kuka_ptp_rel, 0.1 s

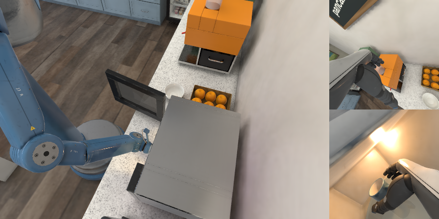R joints -13 42 -28 73 116 60 37, 538 -682 123, 96 -16 -24, -17 -99 0, 119, tips 21 -5 177, 29 135 179, 5 135 178, -18 135 173, -39 135 152. L joints 89 3 -66 78 48 -99 63, 821 -151 765, 0 0 -100, -100 0 0, 136, tips 22 16 175, 30 -149 177, 6 -149 178, -18 -150 173, -40 -147 146. Torso joints 854. Camera 280 -897 1017, 26 48 -84, 89 -45 2

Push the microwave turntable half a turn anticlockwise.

R: PTP_REL {A1 -1.67, A2 0.52, A3 -0.20, A4 1.93, A5 0.02, A6 1.33, A7 -1.29}
R: GRIP(116.5)
R: SET_thumb({thumb_x 0.2, thumb_y 1.4, thumb_z 0.1})
L: PTP_REL {A1 -0.01, A2 -0.01, A3 -0.01, A4 -0.06, A5 0.00, A6 0.04, A7 -0.04}
